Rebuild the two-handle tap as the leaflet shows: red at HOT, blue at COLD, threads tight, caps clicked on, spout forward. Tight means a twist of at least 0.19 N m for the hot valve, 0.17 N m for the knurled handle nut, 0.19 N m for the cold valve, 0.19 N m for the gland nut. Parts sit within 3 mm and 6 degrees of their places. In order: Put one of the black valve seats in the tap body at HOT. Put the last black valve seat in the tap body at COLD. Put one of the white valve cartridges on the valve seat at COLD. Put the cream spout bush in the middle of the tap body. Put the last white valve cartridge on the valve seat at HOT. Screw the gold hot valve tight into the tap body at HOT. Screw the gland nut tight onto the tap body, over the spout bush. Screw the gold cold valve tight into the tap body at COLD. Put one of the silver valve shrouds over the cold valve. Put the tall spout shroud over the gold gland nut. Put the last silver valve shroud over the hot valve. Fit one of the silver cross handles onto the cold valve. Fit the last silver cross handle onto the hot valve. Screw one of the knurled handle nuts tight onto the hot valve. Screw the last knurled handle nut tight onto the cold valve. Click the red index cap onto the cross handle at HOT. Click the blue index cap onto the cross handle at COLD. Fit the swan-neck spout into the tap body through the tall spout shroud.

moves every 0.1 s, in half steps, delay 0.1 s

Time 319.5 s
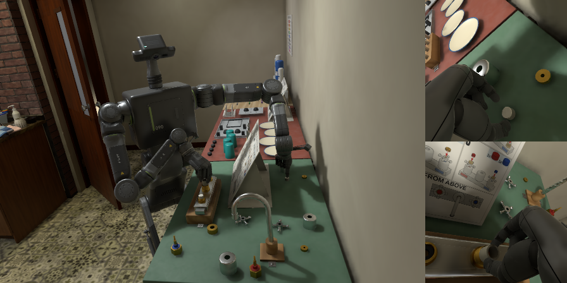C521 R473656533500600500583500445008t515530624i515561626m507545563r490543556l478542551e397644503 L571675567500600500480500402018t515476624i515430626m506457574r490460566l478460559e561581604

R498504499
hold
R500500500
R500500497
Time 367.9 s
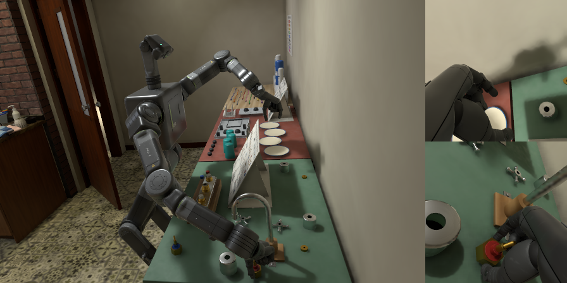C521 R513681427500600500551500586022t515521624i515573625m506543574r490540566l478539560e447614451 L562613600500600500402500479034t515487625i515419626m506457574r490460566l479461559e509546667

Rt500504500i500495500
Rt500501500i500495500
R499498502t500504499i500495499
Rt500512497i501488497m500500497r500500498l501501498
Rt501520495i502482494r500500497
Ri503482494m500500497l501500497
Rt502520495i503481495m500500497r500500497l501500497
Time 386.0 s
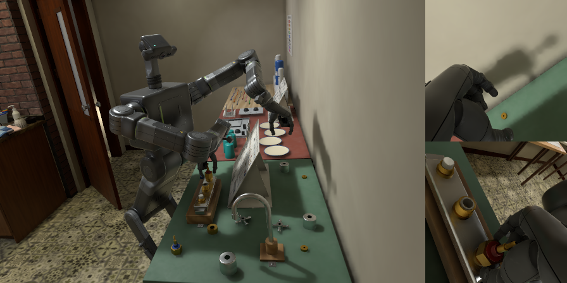C521 R476659555500600500416500445029t515517624i515576626m506545577r490540566l478539560e473602501 L561613544500600500402500521034t515487625i515419626m506457574r490460566l479461559e540546626

R500496497500440500500t500505500i500494500
R500498500500476500500t500504500i500494500
Rt500499500i500494500
Rt500504499i500495499
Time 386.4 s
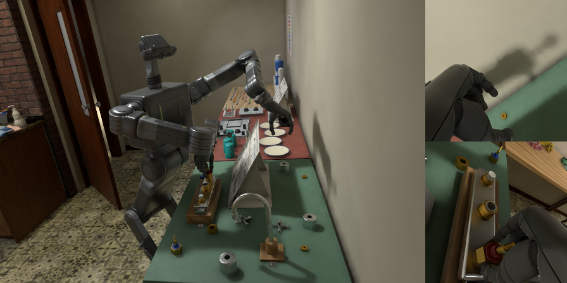C521 R476658555500600499451499413020t515521625i515569626m506544575r490540566l478539560e476598505 L560613544500600500402500521034t515487625i515419626m506457574r490460566l479461559e540546626

Rt501512498i502488497m500500497r500500498l501501498
Rt501520495i503482494r500500497
R500498500503510500500t501521494i503480493m500500497l501501497
R500498500503546500500t502522494i503479493m500500497r500500497
R500498500503584500500m500500497r500500497l501500498e480538471
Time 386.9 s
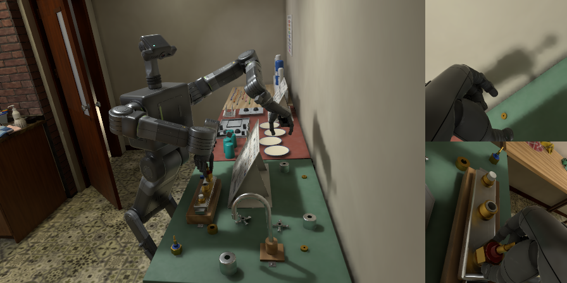C521 R476659555500600499446500416018t515523624i515567625m506545573r490541563l479540557e475599504 L560613544500600500402500521034t515487625i515419626m506457574r490460566l479461559e540546627

R500498500503604500500m500500497l500500498
R500498500502608501500m500500497r500500497l500500498
R503498500500608500500
R501498498500608500500m500500497r500501497l500501498e461520437
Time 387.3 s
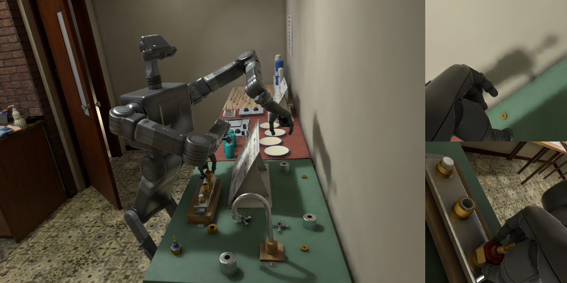C521 R476659555500600500407500462018t515523624i516567625m506545571r490540560l479540555e470606498 L560613544500600500402500521034t515487625i515419626m506457574r490460566l479461559e540546627

R501498498503610500500e455512428
R503498497503610500500
R503498497503608500500m500500497r500501498l500501498
R501498496503610500500
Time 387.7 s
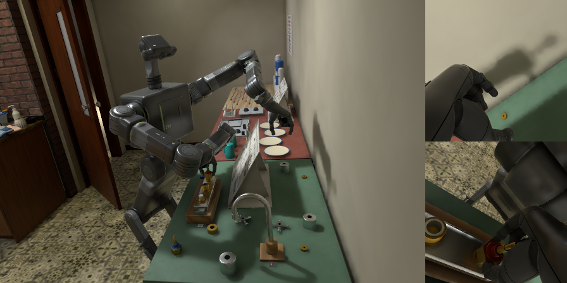C521 R476659556500600499411501545018t515523624i516567625m506546569r490541558l478541553e458611481 L561613544500600500402500521034t515487625i515419626m506457574r490460566l479461559e540546627

R501498496502608501500e426516430
R501498496502610501500m500500497r500501499
R499498494501608498500
R499498494501608498500
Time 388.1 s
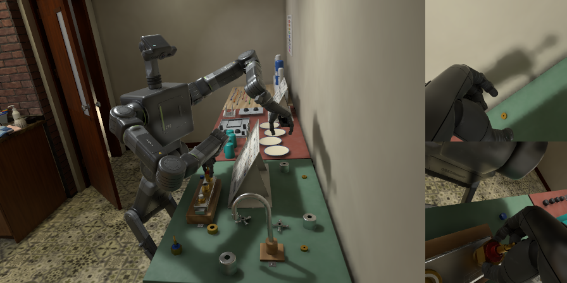C521 R476659556500600499466501594019t515524624i516568625m506547565r490542556l478542551e443614469 L561613544500600500402500521034t515487625i515419626m506457574r490460566l479461559e540546627

R499498494503610500500t503520495m500499498
R498498496503610500500
R497498497501608498500e437556505
R497498497501608498500
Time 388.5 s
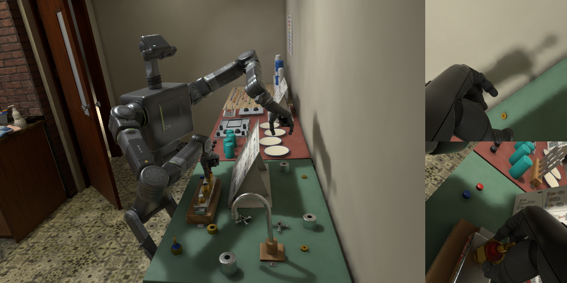C521 R477659555500600499541501591018t515524624i516569625m506546563r490543556l478542551e430621466 L561613544500600500402500521034t515487625i515419626m506457574r490460566l479461559e540546627

R497498497501610498500
R497498497501610498500
R497498497501608498500
R497498497501602498500t501514497i502483496
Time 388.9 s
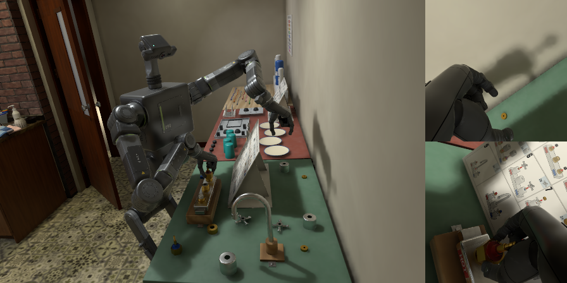C521 R477659555500600499593500538018t516524624i516568625m506546563r490543556l478542551e424638479 L561613544500600500402500521034t515487625i515419626m506457574r490460566l479461559e540546627

R496498499500566500500t500505499i500494499
R496498499500528500500t499500500i500501500
Rt500499500i500501500
R498498499502494501500t500498500i500501500
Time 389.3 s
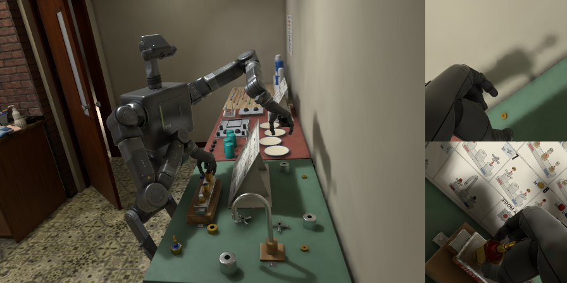C521 R476659555500600499600500500020t516523624i515570626m506546563r490543556l478542551e425644488 L561613544500600500402500521034t515487625i515419626m506457574r490460566l479461559e540546627

R498498499502458501500t500498500i500502500e503468451
R498500499500420500500t500495500i500505500m500499502r500499502l500499501
R498498499500398500500t500495500i500506499m500499505r500497503l500500503
R498498499502396501500m500497507r500498506l500499504
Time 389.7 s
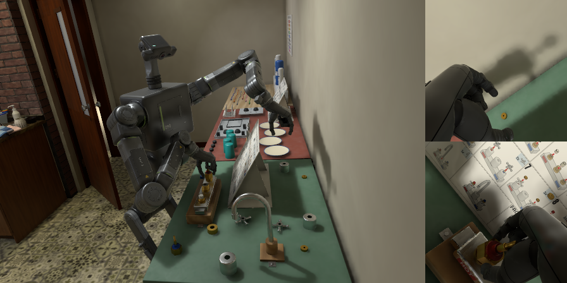C521 R476659555500600499593500538025t516519624i515574626m506545564r490542557l478541552e425634474 L560613544500600500402500521034t515487625i515419626m506457574r490460566l479461559e540546627

R499498502503394500500i500501500m500500508r500499504l501497504
R499498502503394500500m500501508l501498505
R497498503502394501500m500501509r500501504
R497498503502398501500m500501508r500500504
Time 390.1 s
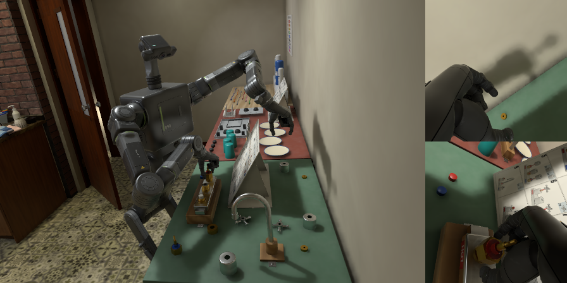C521 R477659554500600499540501591028t516517624i515577626m506544572r490540562l478539557e433617464 L561613544500600500402500521034t515487625i515419626m506457574r490460566l479461559e540546627

R497498503502396501500m500500506r500500503l500500502e565466519
R496498502502394501500t499500500r500500502
R496498502502394501500m500500503
R496498502502396501500m500501500
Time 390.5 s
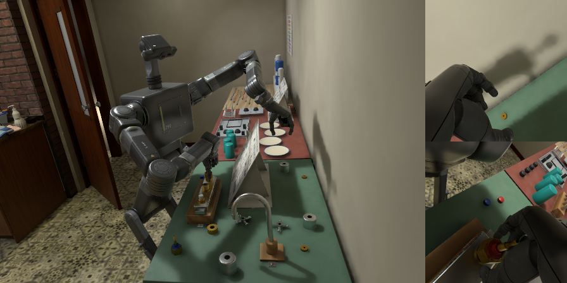C521 R477659555500600499476501597028t516517624i515577626m506544579r490540565l478539560e444612468 L561613544500600500402500521034t515487625i515419626m506457574r490460566l479461559e540546627

R496498502500396500500
R496498499501394498500m500501499
R496498499501396498500m500501499
R496498499500396500500m500500498e560472572
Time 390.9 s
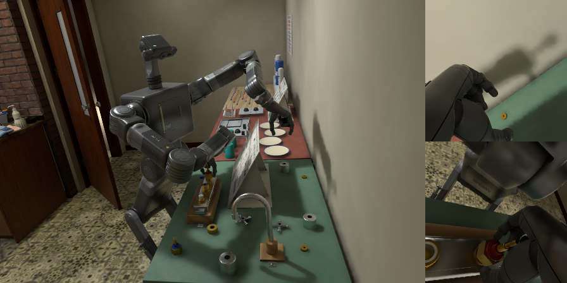C521 R477659555500600501411500546029t515517624i515577626m506544579r490541566l478539560e462608484 L561613544500600500402500521034t515487625i515419626m506457574r490460566l479461559e540546627

R497498497498396499500m500500499
R498498496498396499500m500500498
R497498497500396500500m500500498
R497498497500394500500t500503500i499496500m500499497e523496554
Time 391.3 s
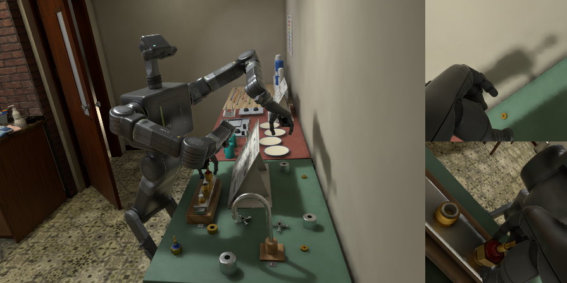C521 R476659555500600500402500481029t515517624i515577626m506544577r490541566l478539560e470604495 L561613544500600500402500521034t515487625i515419626m506457574r490460566l479461559e540546627

R498498496501396498500t500505500i499494500e520486545
R498498496501404498500t500505500i500494500e522466536
R500498497500438500500t500504500i500493500
R500498500500478500500t500504500i500493500
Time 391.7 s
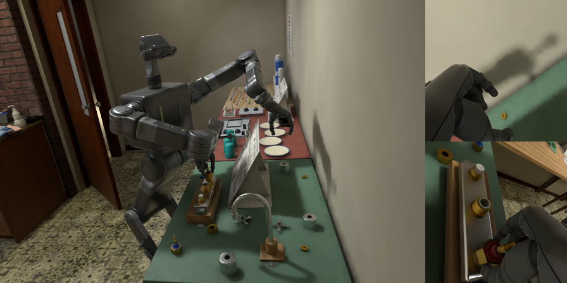C521 R476659555500600500446500416021t515521624i515571626m506543574r490541566l478539560e475599505 L560613544500600500402500521034t515487625i515419626m506457574r490460566l479461559e540546626

Rt500499500i500493500
Rt500506499i501492498m500500499r500500499l501500499
Rt501514497i503485495m500500497r500500497l501500497
R500500500t501521495i503479493
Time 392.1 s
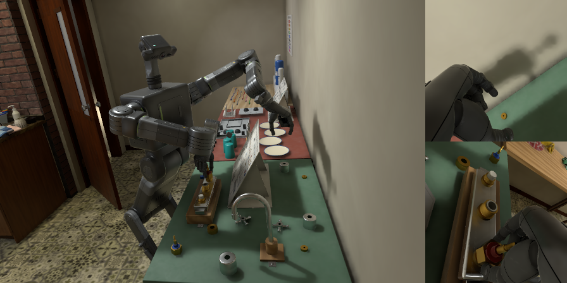C521 R476659555500600499450500413019t515522624i515568626m506543574r490541565l479539559e476598505 L560613544500600500402500521034t515487625i515419626m506457574r490460566l479461559e540546627

R500498500502508501500m500500497r500500497l501500497
R500498500502544501500t502521495m500500497r500500497l501500497
R502498501503584500500e479538472
R502498501501604498500m500500497r500500497l500500498
